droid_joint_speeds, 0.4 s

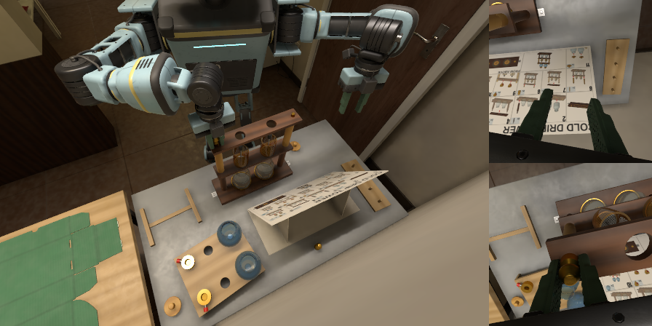R joints 124 18 -87 96 -79 96 -121, 465 -36 1068, 1 0 -100, -33 94 0, 21. L joints 124 79 -77 122 98 -101 44, 402 385 1100, 18 0 -98, 1 100 0, 42. Torso joints 439. Base. Camera 866 4 1604, -51 6 -86, 11 99 0

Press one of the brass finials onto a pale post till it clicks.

[0.00, 0.00, 0.00, 0.01, -0.01, -0.01, 0.00, 0.66, 0.00, 0.00, 0.00, 0.00, 0.00, 0.00, 0.00, 0.62, 0.000, 0.000, 0.000, 0.000]
